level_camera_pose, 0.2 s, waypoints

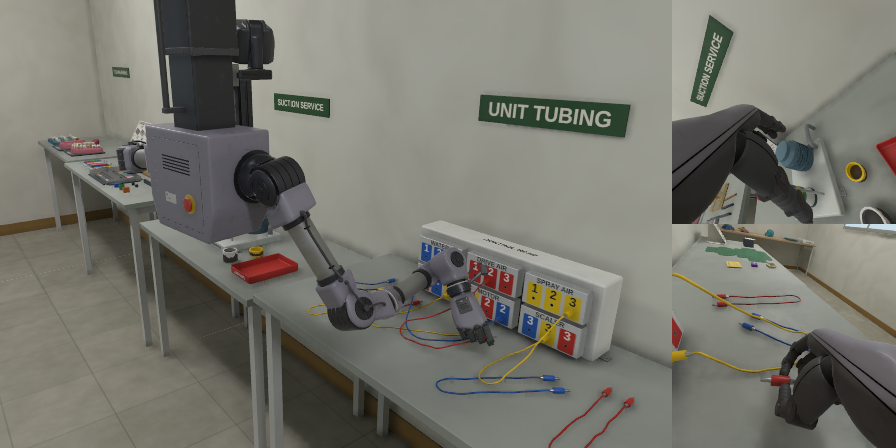R 394 694 1172, 40 91 7, -1 9 -100, 1, tips 14 35 107, 22 57 110, 5 44 64, -12 41 57, -27 39 52. L -342 432 1937, -18 94 30, -59 14 -79, 96, tips 15 12 123, 26 -105 124, 5 -106 125, -16 -106 122, -40 -102 103. Base. Camera 730, 0 31 95, 100 -1 0
R599673543540591507499509400001t500500500i500500500m500500500r500500500l500500500 L415608734482594530441514421096t500500500i500500500m500500500r500500500l500500500 B500500500

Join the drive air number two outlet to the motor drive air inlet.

R599664553540591514513509401000t502507498i499492496m500501499l500501499 L415608735
